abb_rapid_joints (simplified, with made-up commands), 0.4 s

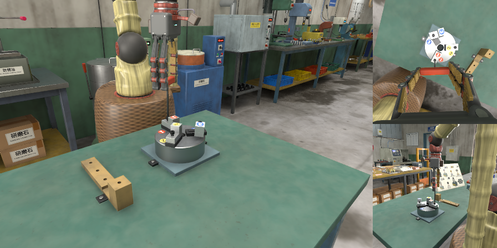R joints -9 -19 31 111 0 57 137, 414 62 218, 1 0 -100, 80 -60 1, 79. Torso joints 154. Camera 1087 -90 388, -87 28 -41, 30 96 2
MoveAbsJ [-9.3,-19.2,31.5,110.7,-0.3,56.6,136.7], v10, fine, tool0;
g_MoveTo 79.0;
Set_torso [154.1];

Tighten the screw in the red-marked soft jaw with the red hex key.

MoveAbsJ [-9.3,-18.7,31.0,110.2,0.0,57.6,166.4], v10, fine, tool0;
g_MoveTo 69.0;
